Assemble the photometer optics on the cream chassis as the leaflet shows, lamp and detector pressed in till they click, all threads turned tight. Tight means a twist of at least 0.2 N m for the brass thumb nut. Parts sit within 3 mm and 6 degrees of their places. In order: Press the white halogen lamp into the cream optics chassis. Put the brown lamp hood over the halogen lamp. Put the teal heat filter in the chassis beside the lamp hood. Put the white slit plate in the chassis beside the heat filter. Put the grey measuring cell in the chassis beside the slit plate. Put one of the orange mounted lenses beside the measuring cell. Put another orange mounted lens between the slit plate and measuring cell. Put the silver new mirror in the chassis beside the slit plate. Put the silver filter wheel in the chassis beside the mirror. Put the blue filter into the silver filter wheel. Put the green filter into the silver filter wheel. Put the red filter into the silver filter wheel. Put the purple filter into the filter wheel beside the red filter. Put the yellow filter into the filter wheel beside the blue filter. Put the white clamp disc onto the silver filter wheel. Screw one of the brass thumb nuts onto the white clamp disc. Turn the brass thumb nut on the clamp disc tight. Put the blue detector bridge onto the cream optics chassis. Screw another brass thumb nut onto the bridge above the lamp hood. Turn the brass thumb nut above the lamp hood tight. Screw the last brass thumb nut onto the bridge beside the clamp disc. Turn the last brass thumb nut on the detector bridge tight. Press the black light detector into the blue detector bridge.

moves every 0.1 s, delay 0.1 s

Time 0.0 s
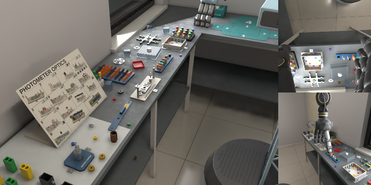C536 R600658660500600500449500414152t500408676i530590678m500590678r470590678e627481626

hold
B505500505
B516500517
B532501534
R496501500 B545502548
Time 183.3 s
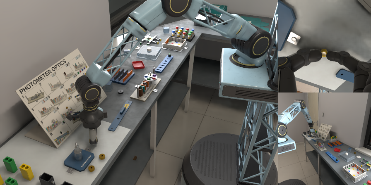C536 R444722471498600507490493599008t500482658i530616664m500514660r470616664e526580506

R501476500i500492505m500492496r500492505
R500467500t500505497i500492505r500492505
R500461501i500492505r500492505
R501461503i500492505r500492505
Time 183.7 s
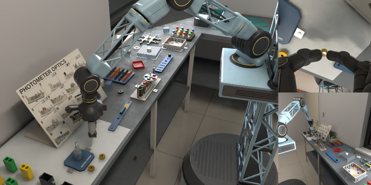C536 R444711471498600507490493599008t500482658i530606670m500514660r470606670e529575507

R504464507i500492504r500493504
R508469514500501499500
R512474522500503499500i500495502e513477517
R517480533500508500500e516474520
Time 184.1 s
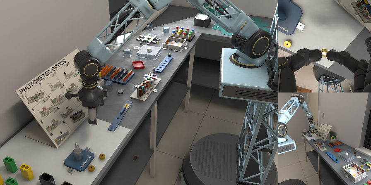C536 R447696475499600507491493599008t500482658i530597675m500514660r470599675e535565511

R521484541500513500500r500498501
R524489545500516499500
R525495545500518499500
R525499546500519499500
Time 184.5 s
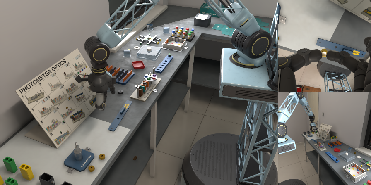C536 R456691492500600506510494599008t500482658i530596676m500514660r470598676e543554519

R525499546500520500500
R524499547500520500500
R525499545500519499500
R525500545500519499500
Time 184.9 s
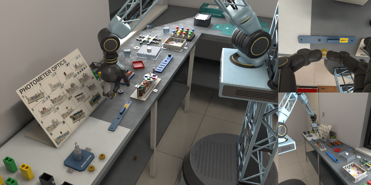C536 R466690512501600505538495592008t500483658i530596676m500514660r470597676e550546525

R524500547501519499500
R524500546501519499500e512488516
R525499546500519499500
R525499546500520500500
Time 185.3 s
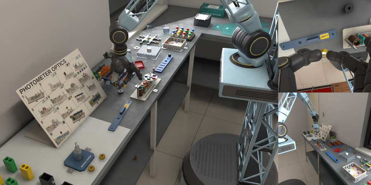C536 R477691531503600505562494578008t500482658i530596676m500514660r470597676e556540531

R525500546500520500500
R524500545501519500500
R524500546501519499500
R525499546500519499500
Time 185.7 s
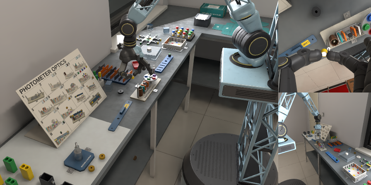C536 R487690550504600504582495557008t500483658i530596676m500514660r470597676e561536538

R525500546500519500500
R525500546500519500500
R524500545500519500500
R523501543500518499500
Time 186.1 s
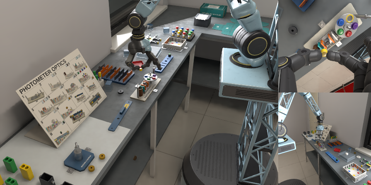C536 R496690567505600502594495535008t500482658i530596676m500514660r470597676e565533544

R522503540501516499500e503499516
R518510534501512500500e498502515
R515517527500507500500
R511525520500504499500
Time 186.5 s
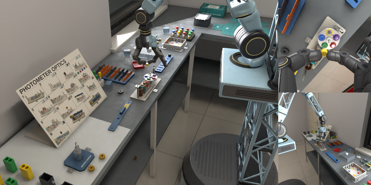C536 R506693585505600501599495511008t500482658i530596676m500514660r470597676e566533551

R508530515
R505528509
R502524504
R501518502
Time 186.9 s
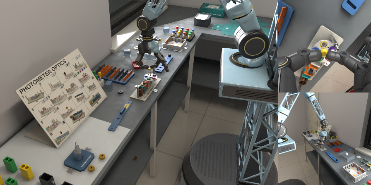C536 R509705591506600500599494509008t500482658i530596676m500514660r470597676e558538556

R501514500
R500507500
R500503501
hold
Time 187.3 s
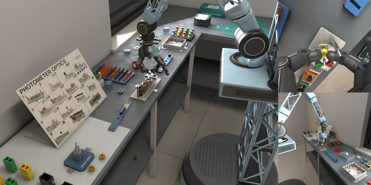C536 R509710591506600501599494509008t500483658i530596676m500514660r470597676e554541557

hold
R500500500500500501500
R500501500500500502500
R501502501500500503500
R501502501500500503500i500499501m500494497r500499500
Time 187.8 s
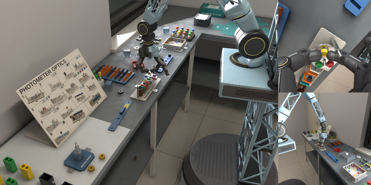C536 R509710591505600501599495509008t500482658i530596676m500514660r470597676e554541557

R501502501501500504500
R500502500501500504500m500493497r500499500
R500503500500500503500r500498500
R500503501
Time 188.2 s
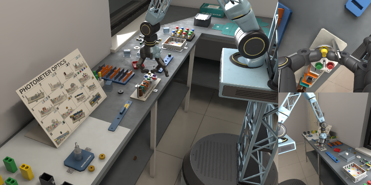C536 R510711591500600502600500508008t500483658i530595677m500514660r470596676e555540559

R500504501500500501500m500494497
R500504500m500493497
R500504500
Rm500494497
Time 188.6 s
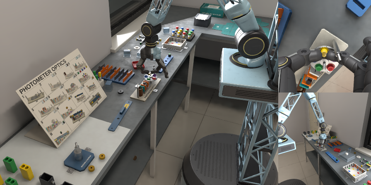C536 R510713591498600502600502508008t500483658i530595677m500514660r470594676e555541560

Rt500504498m500495498
Rt500505497m500494497
Rm500493497
Rt500504498m500494498
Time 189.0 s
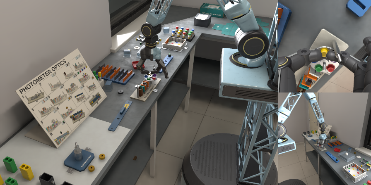C536 R510713591498600502600502508008t500483658i530595677m500514660r470594676e555541560

Rt500501499m500498499
Rt500499500m500501500
hold
Rt500499500m500502500
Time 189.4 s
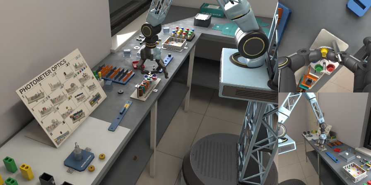C536 R510713591498600502600502508008t500482658i530595677m500514660r470594676e555541560

Rt500498500
Rt500497500i500504498m500504500r500504498
Rt500498500m500504501
Rm500504501
Rm500503501
Rm500503501
R500495501
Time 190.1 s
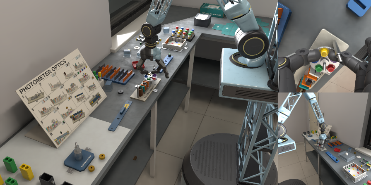C536 R510713591498600502600502508015t500480658i530598675m500518660r470598674e555541560

R500489501
R500481500m500501500
R501476500t500498500m500502499
R500470501t500496500i500513493m500504499r500513493
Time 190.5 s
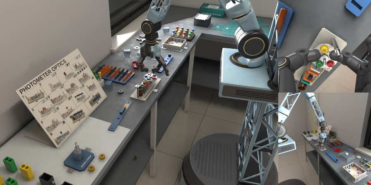C536 R509708591498600502600502508017t500479658i530598675m500520661r470598674e558539559

R500467503t500497500i500516490m500503499r500518490
R498469509i500516490m500501500r500516491
R497475517i500513490m500499500r500515490e516492506
R495483529i500511491r500510492e506498513
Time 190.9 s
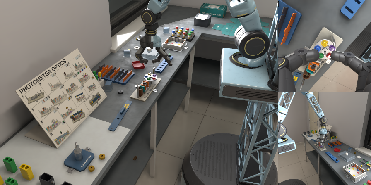C536 R509695594498600502600502508023t500477658i530615665m500523660r470615665e567532555

R493489541r500507494
R490495552500500499500
R489498559500500498500i500502498
R489500564500499498500r500501499
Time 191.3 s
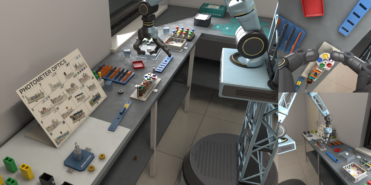C536 R506690609499600502600501508022t500476658i530623658m500522660r470623658e567533562

R489500565
R489500565500500499500
R488500565500500498500
R488500565e483523535
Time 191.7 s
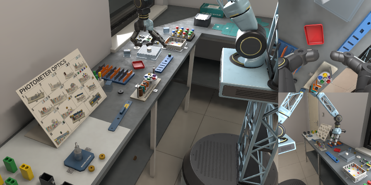C536 R501690639502600501600498509022t500476658i530624657m500522660r470624657e559541575

R488500564501500499500e486524536
R489500565501500499500
R488500564
R488501561500500499500
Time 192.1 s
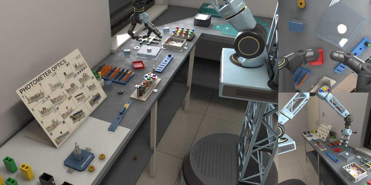C536 R496690667505600501599495510022t500476658i530624657m500522660r470624657e551552590

R490501556
R491503548501500499500
R493505541
R494512533
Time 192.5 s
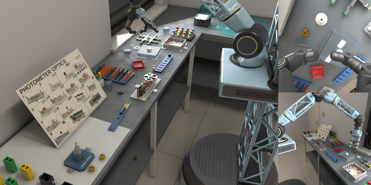C536 R492691689507600500599493510022t500476658i530624657m500522660r470624657e546565604

R496521527
R496530519
R497535514
R498534509
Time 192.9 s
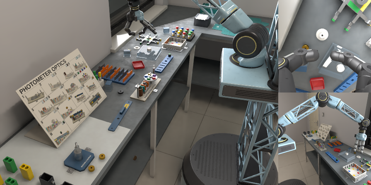C536 R490701700507600500599493510022t500476658i530624657m500522660r470624657e543577613

R499529505
R500521501
R500515499
R500507500
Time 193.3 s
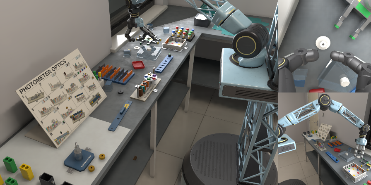C536 R490712702507600501599493509022t500476658i530624657m500522660r470624657e540585617

hold
hold
hold
R500508500500499499500
R500516500
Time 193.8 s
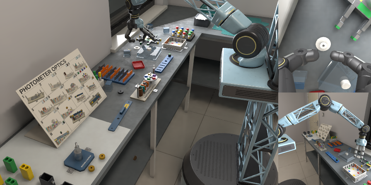C536 R490713702506600501599494509022t500476658i530624657m500522660r470624657e540585617

R500521500
R500518501
R500514501
R500511500
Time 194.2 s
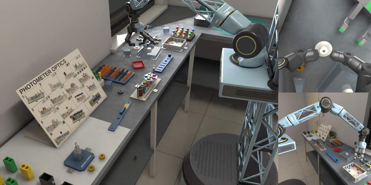C536 R490721702507600501599493510022t500476658i530624657m500522660r470624657e538590619

R500505500
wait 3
Rt500501500m500499500
Rt500505500m500496500
Rm500496500
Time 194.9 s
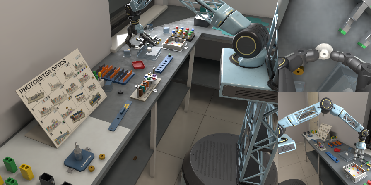C536 R490723702507600501599493510022t500476658i530624657m500522660r470624657e538592619

Rm500496500
Rt500503500m500496500
Rt500503500m500496500
Rt500499500m500500501
Rt500501498i500498502m500497498r500498502
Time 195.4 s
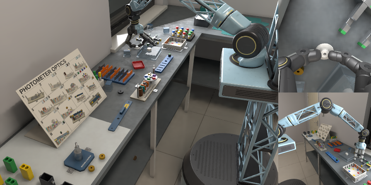C536 R490723702507600501599493510013t500481658i530624657m500517660r470624657e538592619

R500500500i500495504m500496497r500494505
R500496500t500503499i500494505m500495498r500493506
R500490500t500503499i500493506m500494498r500492506
R500482500t500504498i500493505r500492506e506488499
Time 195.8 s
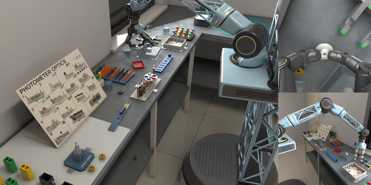C536 R490722702507600501599493510012t500481658i530619661m500516660r470619662e538591619

R500475500t500505498i500492506m500493497r500492506
R501467500i500492505m500492496r500492505
R500461499t500506497i500492505m500491495r500492505
R501460496i500492505m500490495r500492505
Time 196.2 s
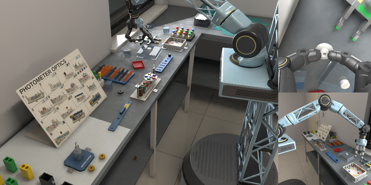C536 R490711702507600501599493510012t500481658i530610668m500516660r470609669e540585618

R502464492i500492505r500492505
R503470483500498500500i500492504r500492504
R503474475500496500500i500491504
R506480466500490500500i500493503r500496502
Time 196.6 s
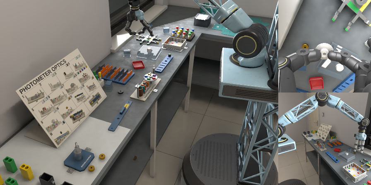C536 R491696697506600502599493512012t500481658i530600673m500516660r470599674e543575612

R507485460499485500500r500497501
R507491458499482500500
R507494460499481500500
R507497460499480500500
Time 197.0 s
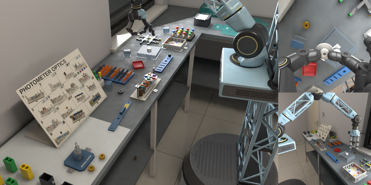C536 R493691683505600503595494530012t500481658i530595675m500516660r470595676e548561602

R507498460499480500500
R508500460500480500500
R507500460499481500500e516481486
R507500460499481500500e517482487
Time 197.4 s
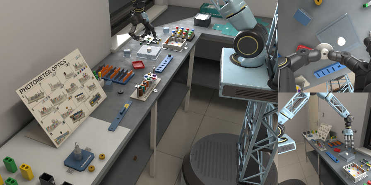C536 R497691664504600504580494560012t500481658i530595676m500516660r470595676e554551594

R508499461499480500500
R507500460499480500500
R507500460499481500500
R507500460499481500500
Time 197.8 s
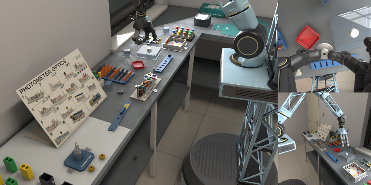C536 R499690647502600504560495580012t500481658i530595676m500516660r470595676e561544588

R508499460499480500500
R508500460499480500500
R507500460499480500500
R507500461499481500500
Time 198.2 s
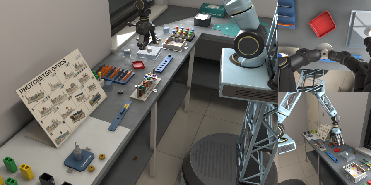C536 R503690630501600504534496594012t500481658i530595676m500516660r470595676e567538582

R507500461499481500500
R507499461499481499500
R507500460499480499500
R507500460498480500500
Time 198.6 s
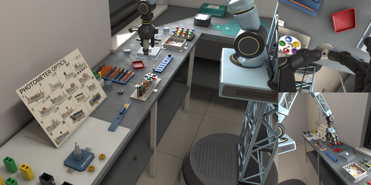C536 R506690613500600504506496600012t500481658i530595676m500516660r470595676e572534576

R508500461498480500500
R507501461499481500500
R506505461499481499500e506496494
R506511465499483499500e499500498
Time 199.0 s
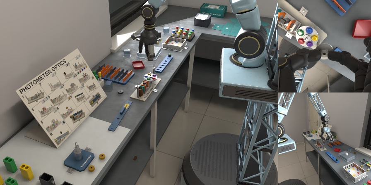C536 R509691597499600502477497597012t500481658i530595676m500516660r470595676e576531571

R506517471499486500500
R504520480499491500500
R502521488499495500500
R501518495499497500500
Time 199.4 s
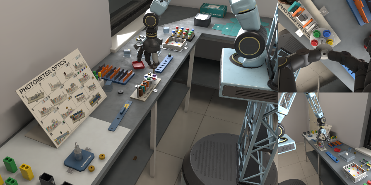C536 R510697586499600502460498592012t500481658i530595676m500516660r470595676e574531570

R501514498
R500508499500500500500
R500503500
hold
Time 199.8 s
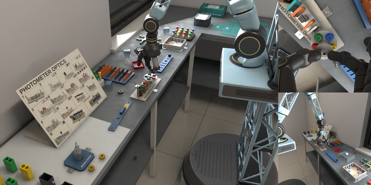C536 R511703585499600501458499591012t500481658i530595676m500516660r470595676e569534572

hold
hold
R499500499501500500500
R498500498503500501500
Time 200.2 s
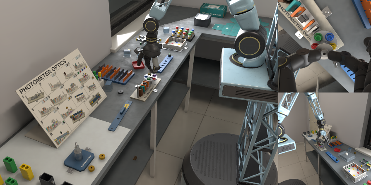C536 R511703585499600501458499591012t500481658i530595676m500516660r470595676e569534572

R498500498503500501500
R498499498503500501500
hold
hold
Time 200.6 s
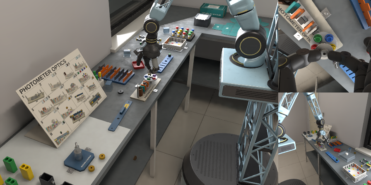C536 R510703584498600505458494591012t500481658i530595676m500516660r470595676e568534568

hold
hold
hold
R500501500500499501500
R499502500
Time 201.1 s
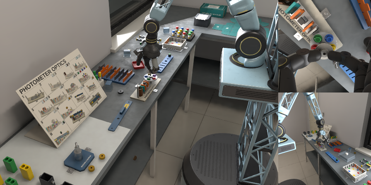C536 R510703584498600505458494591012t500481658i530595676m500516660r470595676e568534568

R500504500
R500505500
R500505500
R500504500
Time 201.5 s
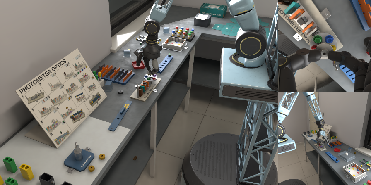C536 R510704584497600505457494590012t500481658i530595676m500516660r470595676e567534568

R500505500
R500505500
R500505500
R500505500
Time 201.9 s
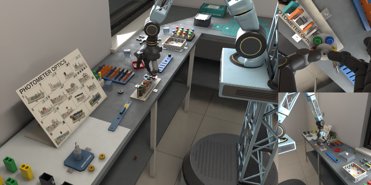C536 R510706584497600505457494590012t500481658i530595676m500516660r470595676e565535568

R499506500
R499505500
R500505500
R500504500
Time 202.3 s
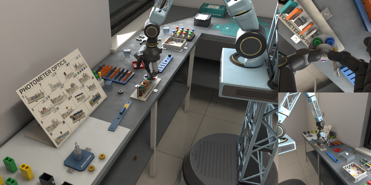C536 R510709584497600505457494590012t500481658i530595676m500516660r470595676e563537569

hold
hold
hold
hold
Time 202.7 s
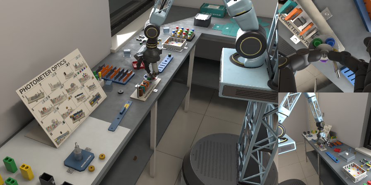C536 R510710584497600505457494590012t500481658i530595676m500516660r470595676e562537569

hold
Rt500506497r500499501
Rt500503499m500495498r500499500
Rt500499500m500499500r500500499
Rm500501500r500501500
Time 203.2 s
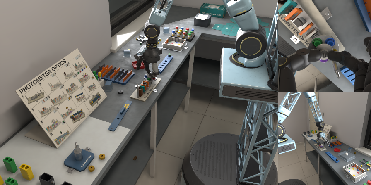C536 R510710584497600505457494590012t500481658i530595676m500516660r470595676e562537569

Rr500501500
Rt500498500i500502499m500502500r500502499
Rt500498500i500514493m500503500r500515492
Ri500517491m500503500r500517491
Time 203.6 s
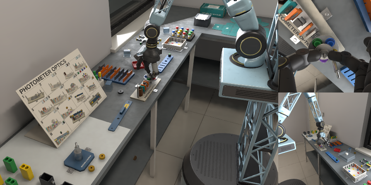C536 R509710584497600505457494590013t500480658i530595676m500517660r470596676e562537569

Ri500520488r500516490
Ri500516488r500515489
Ri500512491r500512490
R500496500i500507494r500509493
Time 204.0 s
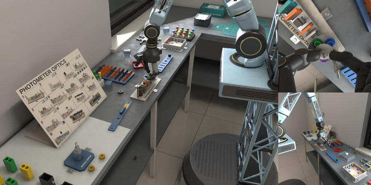C536 R510710584497600505457494590018t500478658i530617663m500520660r470615664e562537569

R500491501r500505496
R499485505500498500500t500496500i500501499m500503500
R497480509500496500500t500495500m500505500
R494478517500493500500i500501499
